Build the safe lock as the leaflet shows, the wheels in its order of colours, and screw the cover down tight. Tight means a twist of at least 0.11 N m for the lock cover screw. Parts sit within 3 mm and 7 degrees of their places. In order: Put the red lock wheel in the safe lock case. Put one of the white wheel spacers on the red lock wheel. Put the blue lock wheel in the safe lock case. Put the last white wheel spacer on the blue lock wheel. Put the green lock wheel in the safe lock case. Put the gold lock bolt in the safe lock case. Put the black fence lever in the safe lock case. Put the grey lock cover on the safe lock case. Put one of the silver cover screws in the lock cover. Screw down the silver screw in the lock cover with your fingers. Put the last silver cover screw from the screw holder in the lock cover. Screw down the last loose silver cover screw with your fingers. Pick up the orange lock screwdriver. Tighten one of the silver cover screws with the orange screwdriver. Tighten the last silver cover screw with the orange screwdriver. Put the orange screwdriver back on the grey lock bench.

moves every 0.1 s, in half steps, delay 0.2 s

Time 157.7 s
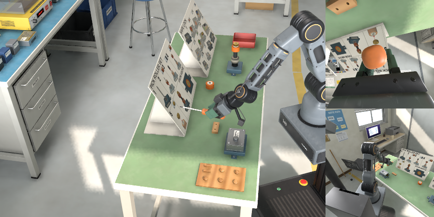C538 R536795617432566531458500409033e624701615

R582454562498554485500
R590466556495558482500
R591482540488556475500
R587496523478552468500
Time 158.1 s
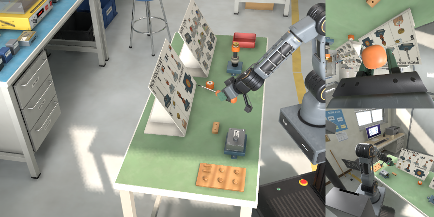C538 R552784631452572551429502430033e639697619

R577508503472550466500
R566516487467548464500
R546520471459536468500
R530520459451528471500
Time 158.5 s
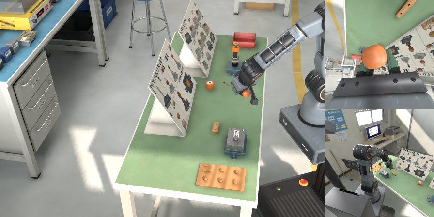C538 R571784633494589546408512463033e645696621

R511516447445524474500
R495512435442522474500
R476506429441516481500
R462498424437512488500
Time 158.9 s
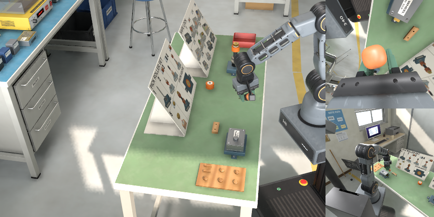C538 R574788624515598513405518473033e641696621

R447488419436508495500
R434482415435506500500
R429478415436506501500
R432480421441506502500
